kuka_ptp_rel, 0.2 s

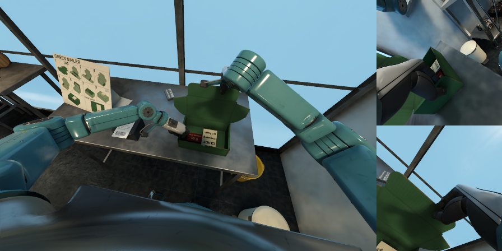R joints 67 16 -60 105 18 -98 62, 545 -43 279, 25 0 -97, 97 -1 25, 0, tips 15 38 124, 21 50 126, 4 51 125. L joints 52 45 -72 98 87 -44 -58, 435 114 60, 21 -10 -97, 3 99 -10, 4, tips 14 -35 124, 17 -53 125, 3 -54 125. Torso joints 407. Base. Head 11 53. Camera 111 14 595, 59 11 -80, 19 -98 0

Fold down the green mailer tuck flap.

R: PTP_REL {A1 -2.15, A2 1.98, A3 -3.07, A4 5.17, A5 -7.51, A6 1.28, A7 2.97}
L: PTP_REL {A1 0.01, A2 0.01, A3 -0.03, A4 0.11, A5 -0.13, A6 0.02, A7 0.15}
L: GRIP(0.0)
